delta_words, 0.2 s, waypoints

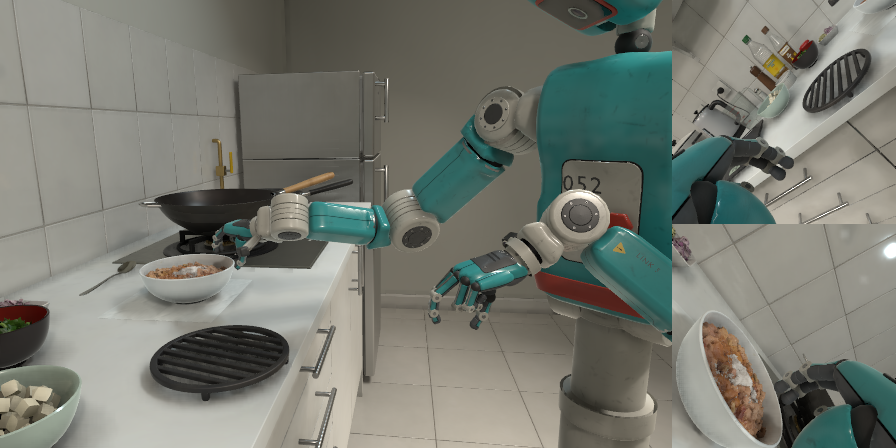R -190 213 795, -37 85 37, -73 -52 44, 40, tips 10 6 82, 15 56 82, 4 56 83, -7 27 43, -14 25 39. L 132 211 504, -32 95 7, 94 30 19, 40, tips 10 -6 82, 15 -56 82, 4 -56 83, -7 -26 43, -14 -26 39. Camera 307, 0 20 98, 100 2 0

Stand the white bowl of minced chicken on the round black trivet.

R right 0 open 1t500500500i500500500m500500500r500500500l500500500 L near 1 open 1t500500500i500500500m500500500r500500501l500500500
